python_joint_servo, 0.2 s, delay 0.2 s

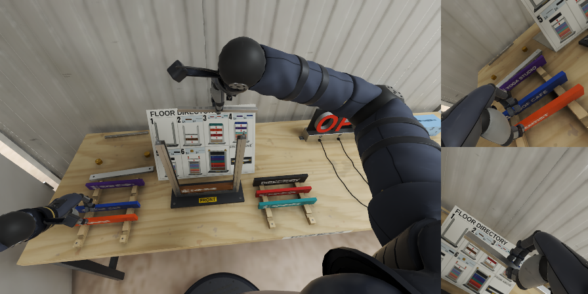R joints 81 40 -65 124 48 -105 81, 521 -137 392, 16 3 -99, 97 -20 15, 6, tips 15 36 124, 23 57 125, 6 57 125, -9 35 64, -21 40 52. L joints 82 72 -122 110 30 -29 65, 477 337 86, 0 0 -100, -98 20 0, 22, tips 15 -28 125, 24 -65 125, 6 -66 125, -10 -40 66, -21 -39 59. Torso joints 731. Base. Head -17 49. Camera 125 -22 700, 63 -19 -76, -29 -96 0
right.servo_j([1.418, 0.695, -1.127, 2.161, 0.835, -1.829, 1.408])
right.gripper.move(0.006)
right.move_thumb(0.015, 0.036, 0.124)
right.move_index(0.023, 0.057, 0.125)
right.move_middle(0.006, 0.057, 0.125)
right.move_ring(-0.009, 0.035, 0.064)
right.move_little(-0.021, 0.040, 0.052)
left.servo_j([1.435, 1.257, -2.121, 1.919, 0.525, -0.509, 1.143])
left.gripper.move(0.022)
left.move_thumb(0.015, -0.028, 0.125)
left.move_index(0.024, -0.065, 0.125)
left.move_middle(0.006, -0.066, 0.125)
left.move_ring(-0.010, -0.040, 0.066)
left.move_little(-0.021, -0.039, 0.059)
torso.move(0.731)
base.move(0.000, 0.000, 0.000)
head.move(-0.296, 0.856)

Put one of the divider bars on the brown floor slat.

right.servo_j([1.602, 0.538, -1.315, 2.121, 1.062, -1.872, 1.613])
right.gripper.move(0.000)
right.move_thumb(0.017, 0.060, 0.114)
right.move_index(0.022, 0.046, 0.121)
right.move_middle(0.005, 0.044, 0.119)
right.move_ring(-0.010, 0.035, 0.064)
left.servo_j([1.466, 1.253, -2.151, 1.923, 0.523, -0.508, 1.154])
left.move_index(0.024, -0.066, 0.125)
left.move_middle(0.006, -0.066, 0.126)
torso.move(0.729)
